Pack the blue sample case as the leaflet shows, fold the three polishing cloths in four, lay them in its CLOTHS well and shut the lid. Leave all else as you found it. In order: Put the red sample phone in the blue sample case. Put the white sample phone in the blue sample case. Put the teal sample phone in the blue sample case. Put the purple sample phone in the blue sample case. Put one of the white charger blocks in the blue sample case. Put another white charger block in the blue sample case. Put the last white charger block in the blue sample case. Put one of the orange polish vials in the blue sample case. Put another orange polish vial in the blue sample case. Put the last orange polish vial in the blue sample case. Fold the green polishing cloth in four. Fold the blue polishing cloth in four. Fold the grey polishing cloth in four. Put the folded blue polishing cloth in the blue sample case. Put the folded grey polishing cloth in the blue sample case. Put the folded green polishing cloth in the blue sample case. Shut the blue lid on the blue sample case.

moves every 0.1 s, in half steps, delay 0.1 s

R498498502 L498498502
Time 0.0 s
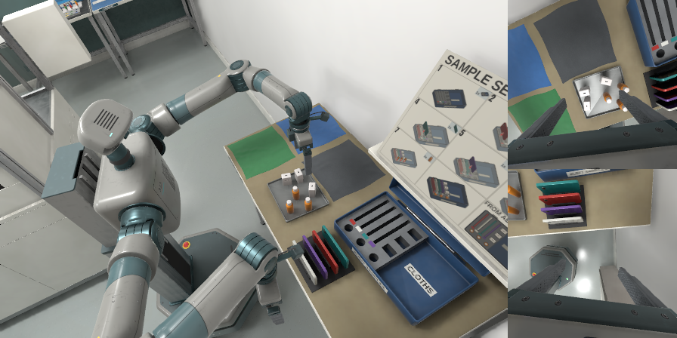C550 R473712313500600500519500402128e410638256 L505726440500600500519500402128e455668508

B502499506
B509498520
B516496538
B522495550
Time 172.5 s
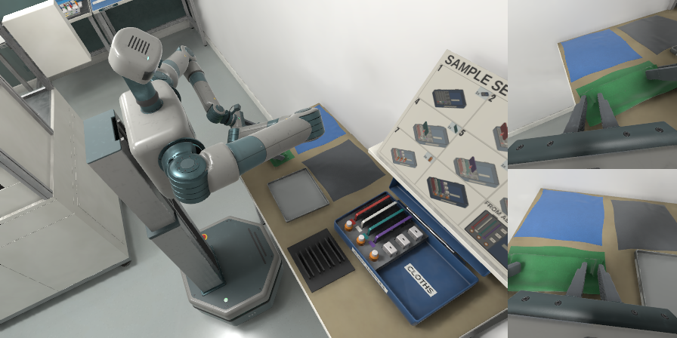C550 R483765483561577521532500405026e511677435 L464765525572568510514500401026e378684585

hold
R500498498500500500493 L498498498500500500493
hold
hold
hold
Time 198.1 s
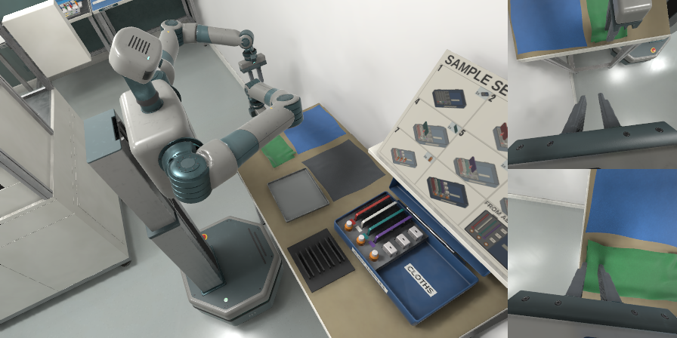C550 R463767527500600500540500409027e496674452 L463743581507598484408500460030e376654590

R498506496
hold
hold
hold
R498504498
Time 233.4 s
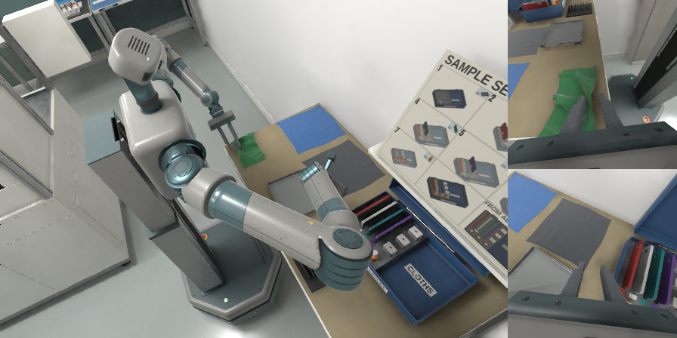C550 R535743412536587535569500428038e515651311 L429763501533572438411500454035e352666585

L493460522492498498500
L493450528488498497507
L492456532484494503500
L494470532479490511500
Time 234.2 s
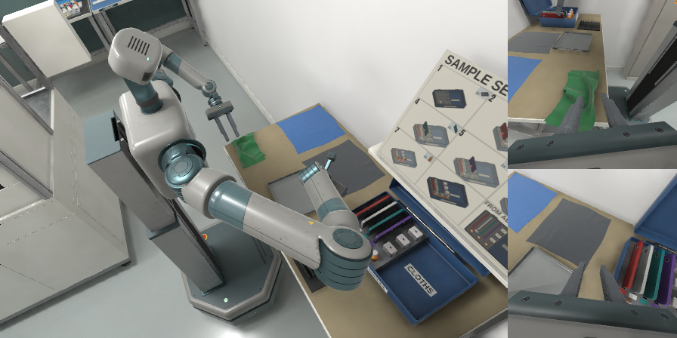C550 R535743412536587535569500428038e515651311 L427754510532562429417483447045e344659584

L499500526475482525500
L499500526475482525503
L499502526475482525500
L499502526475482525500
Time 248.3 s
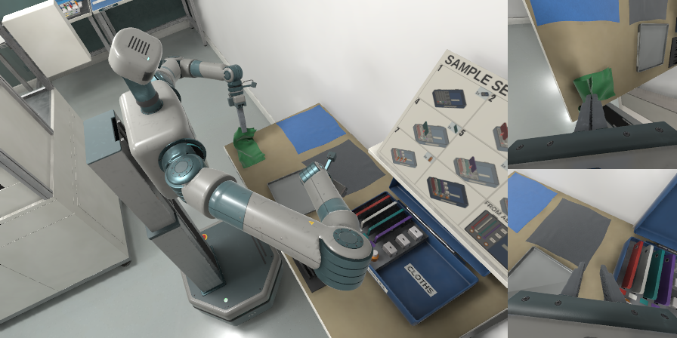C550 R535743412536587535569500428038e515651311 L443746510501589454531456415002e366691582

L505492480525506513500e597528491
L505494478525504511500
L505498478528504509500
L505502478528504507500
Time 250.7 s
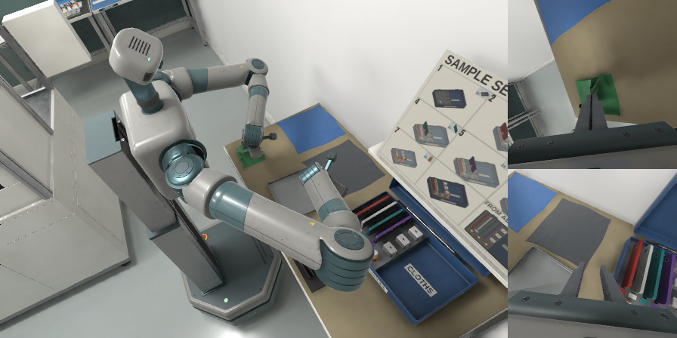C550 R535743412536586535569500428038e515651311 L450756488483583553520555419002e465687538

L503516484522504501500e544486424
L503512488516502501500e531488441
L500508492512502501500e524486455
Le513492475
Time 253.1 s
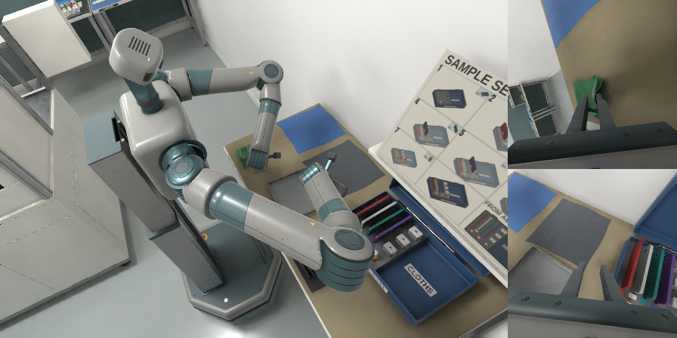C550 R535743412536586535569500428038e515651311 L452760482483571569517571431020e481675510

hold
hold
L498498500500500500497
hold
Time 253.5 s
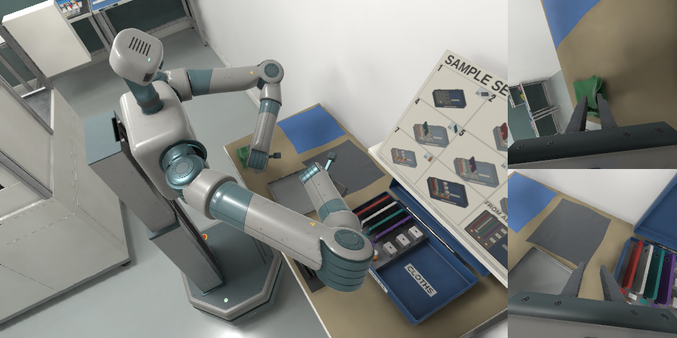C550 R535743412536586535569500428038e515651311 L452760482483571569517571431023e481674509

hold
hold
hold
L501488490498500498500e509474486
L503478478496500498503e515452473
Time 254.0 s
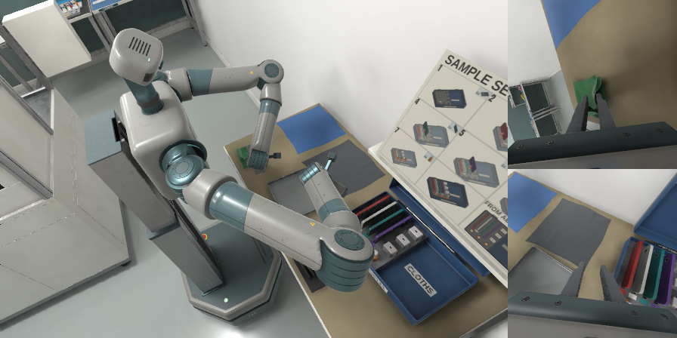C550 R535743412536586535569500428038e515651311 L452760482483571569517571431020e481674509

L508470470494500498500e516448471
L508470468494500500500
L503478478
hold
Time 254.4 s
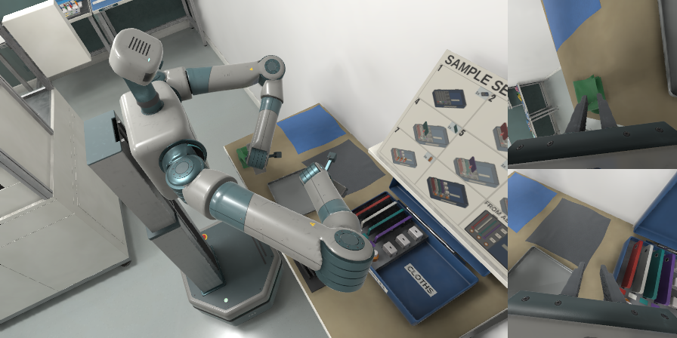C550 R535743412536586535569500428038e515651311 L454756477484573567517569429023e484667504

hold
hold
hold
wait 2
L498496504496500498500
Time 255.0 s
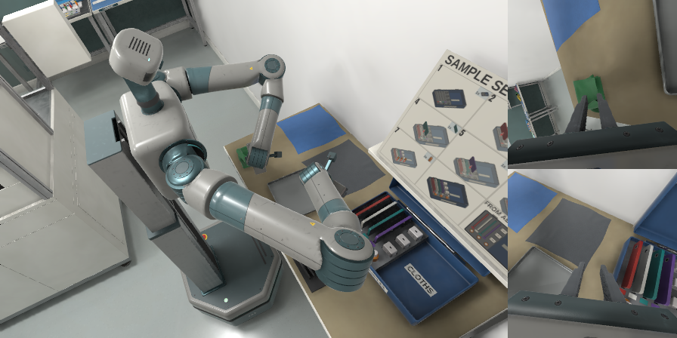C550 R535743412536586535569500428038e515651311 L454755476484573566517568429023e484666504

L498494506490500497497
L499488510482500499500
L499486514474498499500
L499482520468498498500
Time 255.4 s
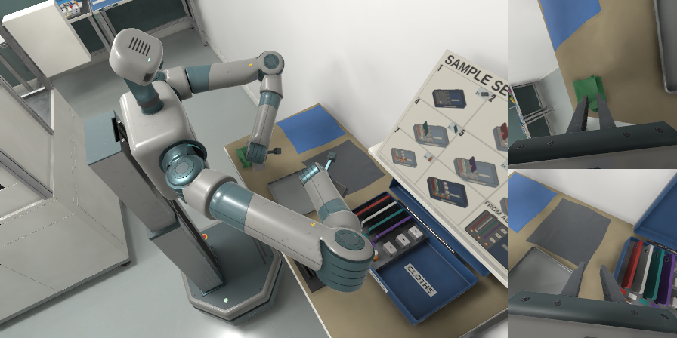C550 R535743412536586535569500428038e515651311 L454754477484577561518563425020e483664508

L497478522462498498496
L497476522460500498500
L499474522460500498500
L499474524460500496500
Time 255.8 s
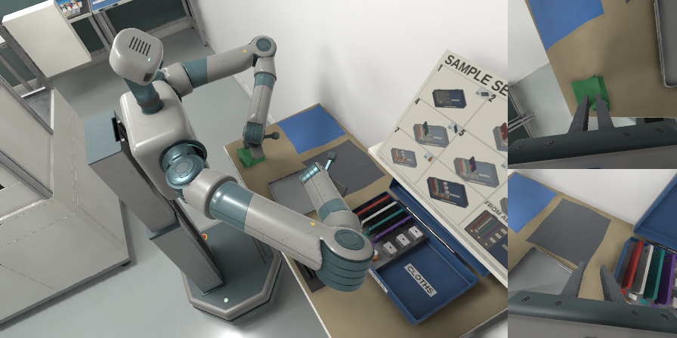C550 R535743412536586535569500428038e515651311 L454750481485589543519545413016e477658526

L499476526458500496497
L498486532458502494500
L500494536460506492500
L500502542460508490500
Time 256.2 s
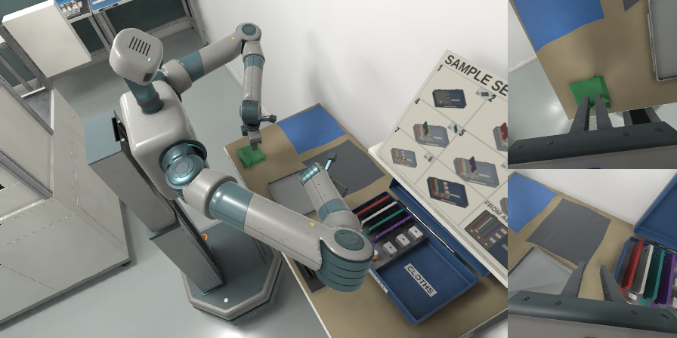C550 R535743412536586535569501428038e515651311 L454747485488597520519522404013e464654549

L500504542460508490500
L500506544461508488500e354506611
L500506544463508488503e351502601
L500504546463508488500
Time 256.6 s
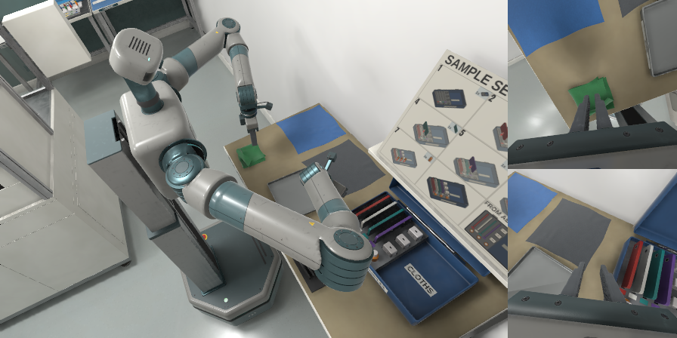C550 R535743412536586535569500428038e515651310 L455748493494600497515498401014e441655570

L500504544463508488494
L500502542465508488500
L500502536468506490500
L501500528476504493500
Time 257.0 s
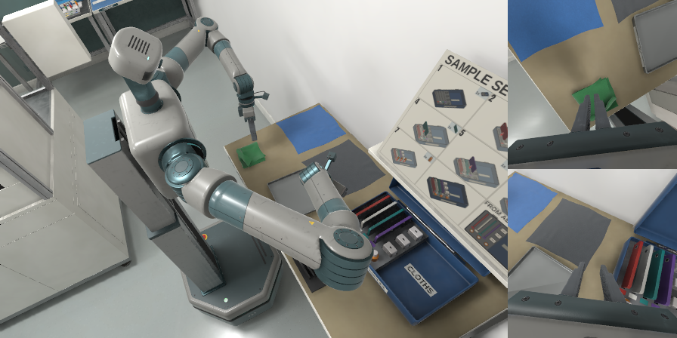C550 R535743412536586535569500428038e515651311 L455749500500597476509476403010e415655584

L501500520482504493500
hold
hold
hold
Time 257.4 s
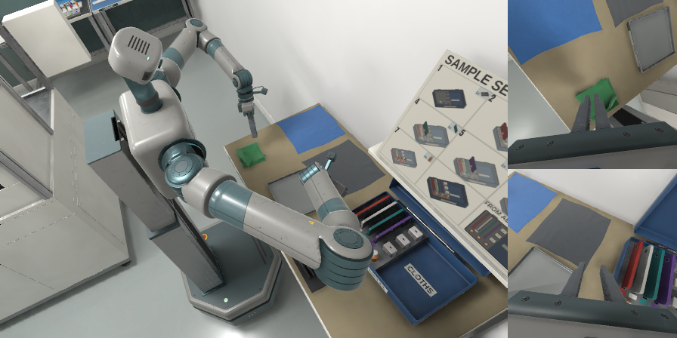C550 R535743412536586535569500428038e515651311 L455749503503594466506466406010e402656587

L498498500
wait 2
L498500498500500502500
L498502496502498504503
L498504494504496506500
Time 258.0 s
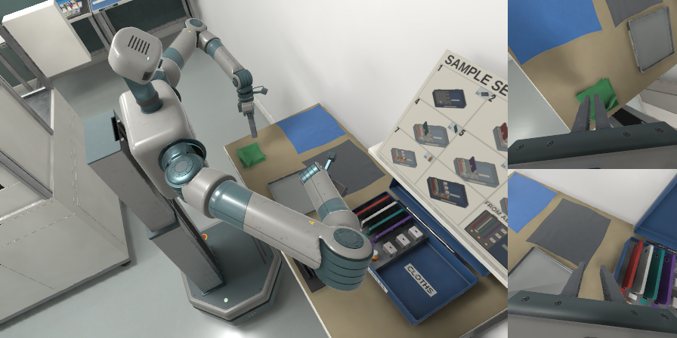C550 R535743412536586535569500428038e515651311 L455749503503594466506466406010e402656587

L498506492504496508500
L499508488505494512500
L499510486505494514504
L499510484507494514500
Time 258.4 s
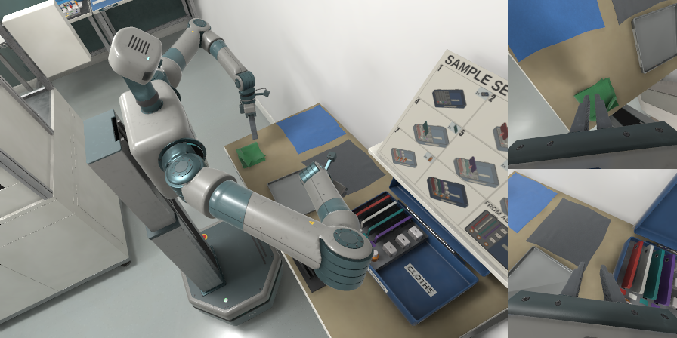C550 R535743412536586535569500428038e515651311 L455750502498595468511469406017e406657586

L499510486507494514500
L499510486507492514500
L499512486507492514504
L499510484507494514500
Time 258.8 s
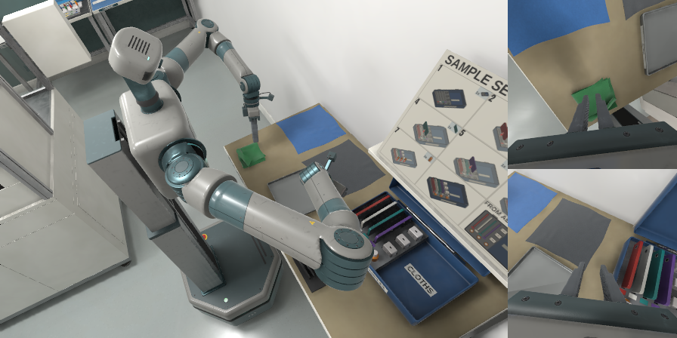C550 R535743412536587535569500428038e515651311 L455752500491596472517474405021e415657584

L499510484507494514500
L499510486507494514500
L499510486507492514504
L499510486507492514500
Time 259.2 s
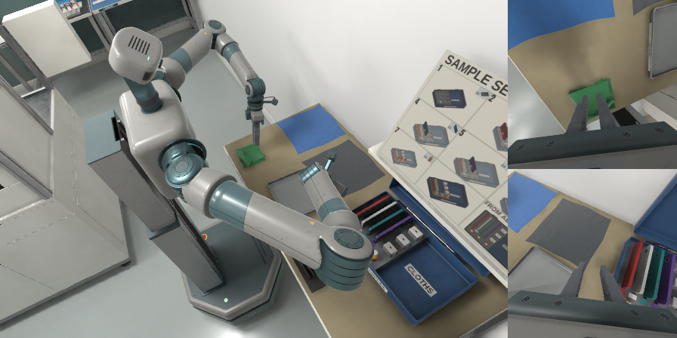C550 R535743412536586535569500428038e515651311 L455754497483596476523480405025e423658580

L499510486507492514500
L499510484507494514500
L499510484507494514503
L497510484507494514500e545506472
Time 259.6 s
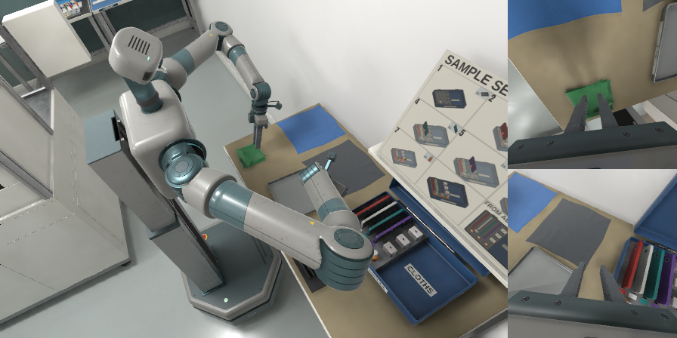C550 R535743412536586535569500428038e515651311 L456756495476595479529486405028e431659577

L495512484507492514500e541502476
L489514481507492514500e539510474
L487516479507490512500e533512478
L483518479505490512500
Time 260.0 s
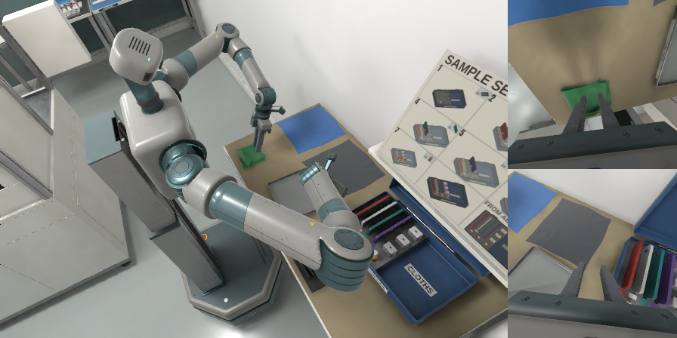C550 R535743412536586535569500428038e515651310 L455759491468593482534493406028e438660572

L481518479505490512500
L475514479503492510500
L471510479504494508500
L463504478
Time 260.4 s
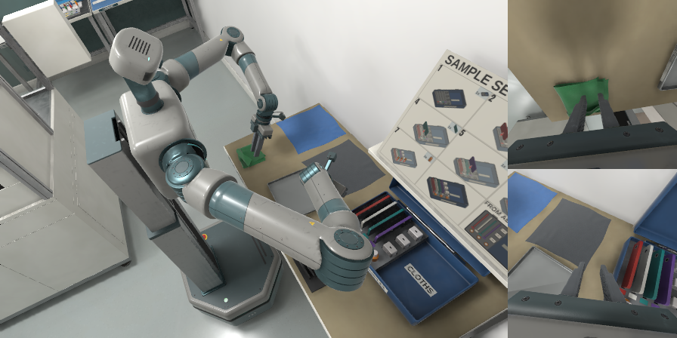C550 R535743412536586535569500428038e515651310 L452762488463591483540499408028e443663569

L457502480
L451498479
L451498479
L451498479
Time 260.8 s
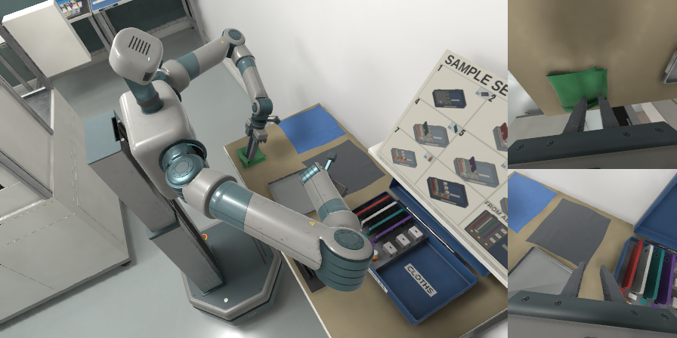C550 R535743412536586535569500428038e515651311 L445762484462591483540500409028e443666568

L451498479
L451494481
L453492482e502504498
L461484486
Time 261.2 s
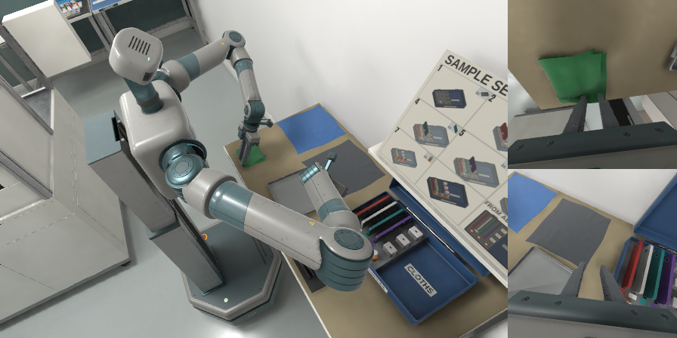C550 R535743412536586535569500428038e515651311 L437762480462591483540500409028e443668568

L471478488
L480478493
L486482495
L490488497
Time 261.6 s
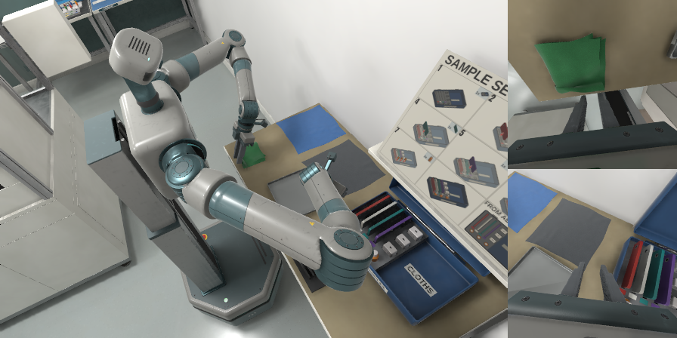C550 R535743412536586535569500428038e515651311 L432759479462591483540500409028e443667568

hold
hold
hold
L500496502498500500500
L500494504496500498497
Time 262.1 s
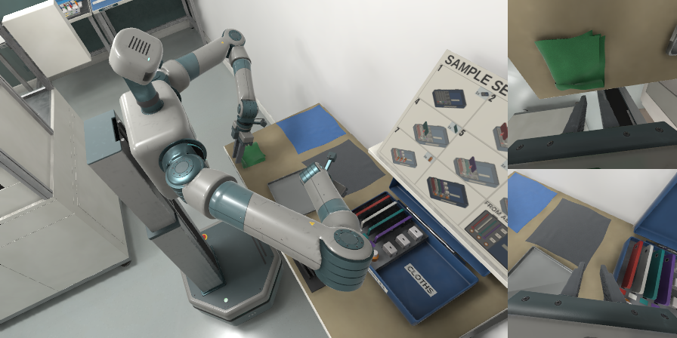C550 R535743412536586535569500428038e515651311 L431758478462591483540500409028e443666568

L501488510494500494500
L501484514492500492500
L503480518489500489500
L503478520487500489496
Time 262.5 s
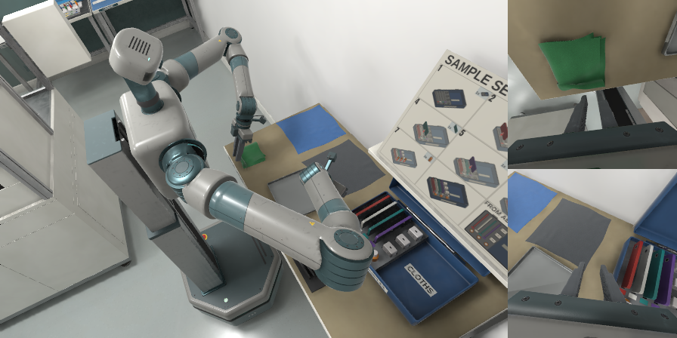C550 R535743412536586535569500428038e515651311 L432756480465591479540495409025e440665571

L505476522485498487500
L507478522485498487500
L511484525487498487500
L515492527487498487500
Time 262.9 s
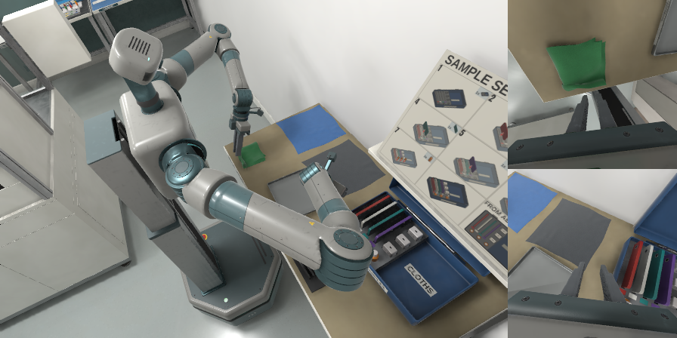C550 R535743412536586535569500428038e515651310 L433752484472591471540484410021e428662578

L517498527487498487500
L519502527487498485500
L519504527487498485500
L521504529487498485500
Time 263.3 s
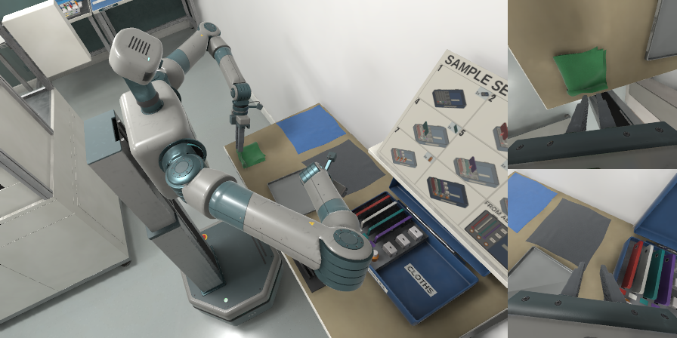C550 R535743412536586535569500428038e515651310 L437752488479591464539474412021e416661583

L521504529487498485500
L521504529489496485500
L521504527489496485500
L521504527487496487500
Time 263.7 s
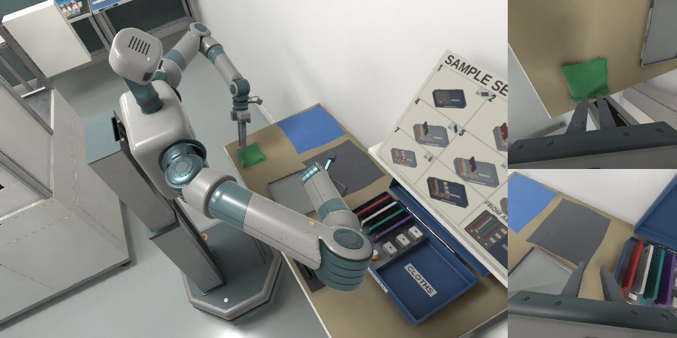C550 R535743412536586535569500428038e515651310 L440752493487589456538464415021e404661587

L519504527487498487500
L517508525489498487500e458498508
L513520521491498488500
L509532514493498488500
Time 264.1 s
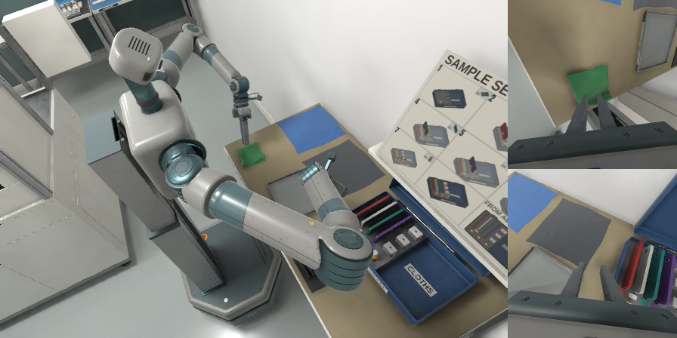C550 R535743412536586535569500428038e515651311 L444754498495586450536455419021e395662588

L501538510495496490500
L492538504
L478530495498498496500
L465518488
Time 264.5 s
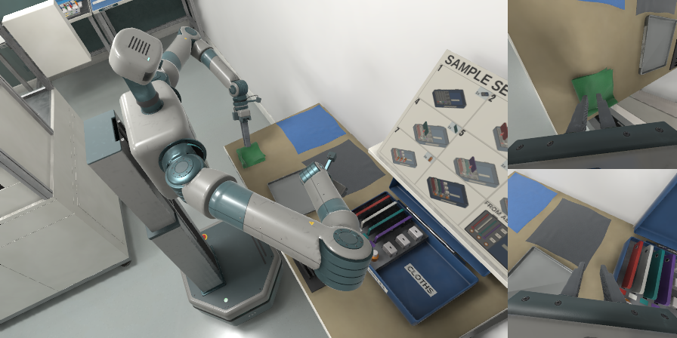C550 R535743412536587535569500428038e515651311 L444760499500585447535450421021e390664589

L455508482
L449502479
L447500477
L447498475498502504500
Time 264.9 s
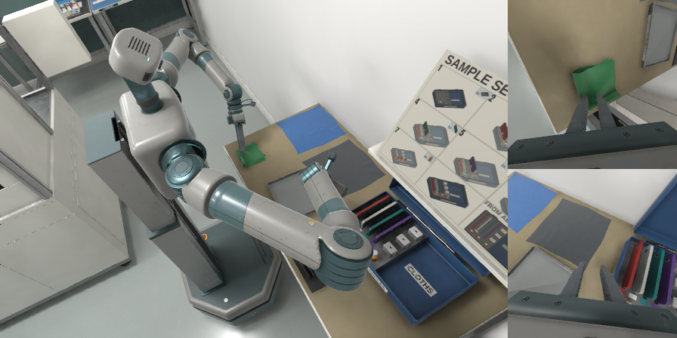C550 R535743412536586535569500428038e515651311 L437762497501585447535450421021e386666589

L445498475498504506500
L447494477496506508500e494500500
L453488482496506508500
L461478486495506510500
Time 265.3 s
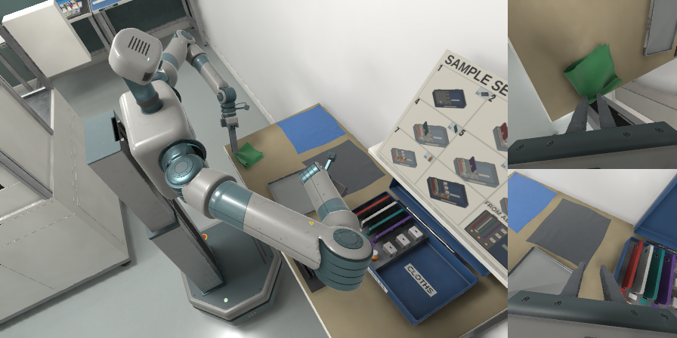C550 R535743412536586535569500428038e515651311 L428762493497584445535450421021e383667589

L472470495495506510500
L484464499495506510500
L490468501
L494474502498504506500
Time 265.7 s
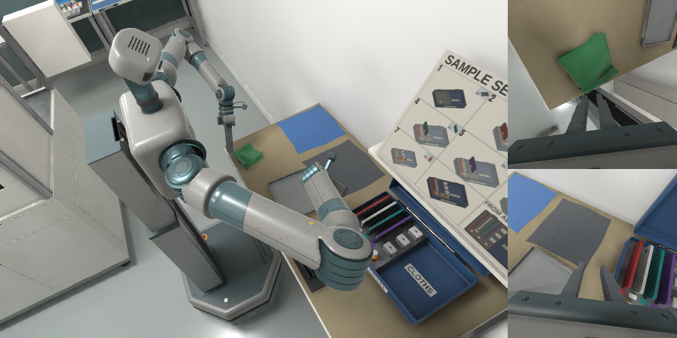C550 R535743412536586535569500428038e515651311 L424757492491582443535450421021e381665589

hold
L498492500
hold
hold
